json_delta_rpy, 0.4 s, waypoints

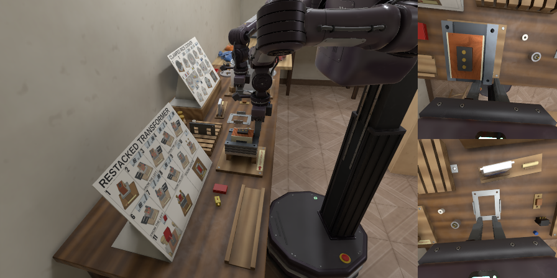R 381 -304 127, 0 0 -100, -27 -96 0, 21. L 348 7 124, 0 0 -100, -27 -96 0, 28. Base. Camera 514 775 629, 3 -82 -57, -100 0 -6

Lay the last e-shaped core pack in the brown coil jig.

{"left": {"position": {"x": -13.2, "y": 3.5, "z": 25.8}, "rotation": {"roll": 0.1, "pitch": -0.4, "yaw": 0.0}, "grip": 0.22}, "base": {"forward": 0.1, "left": 0.1, "turn_left": 0.0}}
